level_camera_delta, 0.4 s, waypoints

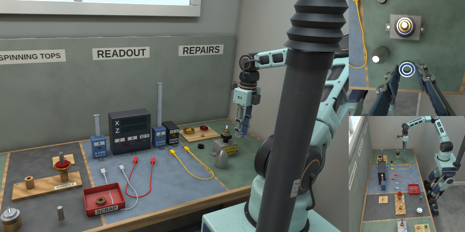R 290 474 1022, 0 100 0, 73 0 68, 33. Base. Camera 621, 1 38 93, 100 -3 0

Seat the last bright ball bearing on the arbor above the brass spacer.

R462475564500474500490 B500500500
